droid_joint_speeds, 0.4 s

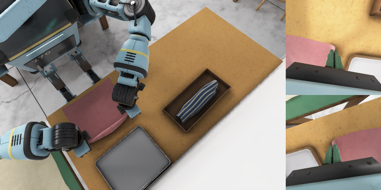R joints 118 26 -84 86 86 -94 -26, 567 -124 40, 0 -1 -100, -100 7 0, 2. L joints 138 20 -115 82 109 -74 -38, 576 113 39, -1 1 -100, 100 -7 -1, 2. Torso joints 336. Base. Camera 818 25 796, -33 22 -92, 64 77 -4

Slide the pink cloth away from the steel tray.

[0.01, 0.01, 0.00, 0.03, 0.00, 0.00, 0.02, 0.96, 0.01, 0.01, 0.02, 0.02, -0.01, -0.02, 0.01, 0.96, 0.000, 0.000, 0.000, 0.000]
